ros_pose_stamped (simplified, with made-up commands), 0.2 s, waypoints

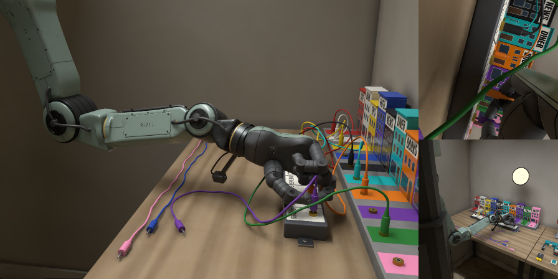R 445 -595 55, -19 -91 -36, 97 -23 8, 0, tips 21 42 129, 25 65 132, 8 54 76, -14 52 67. Base. Camera 12 -1022 330, 46 84 -28, 88 -48 -1
pose: {position: {x: 0.4450, y: -0.5954, z: 0.0552}, orientation: {x: 0.662, y: 0.493, z: -0.422, w: 0.375}}
gripper: {position: 0.0000}
thumb: {thumb_x: 0.0212, thumb_y: 0.0424, thumb_z: 0.1288}
index: {index_x: 0.0246, index_y: 0.0655, index_z: 0.1320}
middle: {middle_x: 0.0082, middle_y: 0.0544, middle_z: 0.0758}
ring: {ring_x: -0.0135, ring_y: 0.0520, ring_z: 0.0675}
base: {forward: 0.0000, left: 0.0000, turn_left: 0.000}

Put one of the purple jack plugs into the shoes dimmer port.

pose: {position: {x: 0.4452, y: -0.5953, z: 0.0395}, orientation: {x: 0.662, y: 0.495, z: -0.422, w: 0.372}}
gripper: {position: 0.0003}
thumb: {thumb_x: 0.0257, thumb_y: 0.0667, thumb_z: 0.1139}
index: {index_x: 0.0300, index_y: 0.0421, index_z: 0.1147}
middle: {middle_x: 0.0081, middle_y: 0.0536, middle_z: 0.0765}
ring: {ring_x: -0.0135, ring_y: 0.0520, ring_z: 0.0674}
